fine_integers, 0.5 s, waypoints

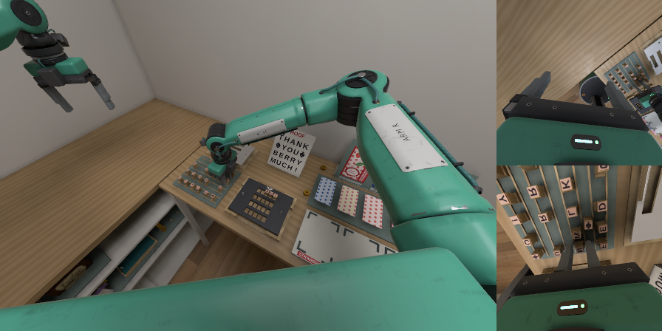R 528 33 25, -1 -1 -100, 81 -59 0, 25. L 644 413 298, 0 0 -100, 0 -100 0, 110. Camera 133 -7 561, 64 -8 -76, -12 -99 0
52755,3332,2472,28013,14155,-155,2488,64421,41275,29827,31402,3,-35,11000

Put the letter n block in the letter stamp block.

52746,3344,2481,28015,14155,-132,888,64427,41259,29818,31411,6,-23,11000
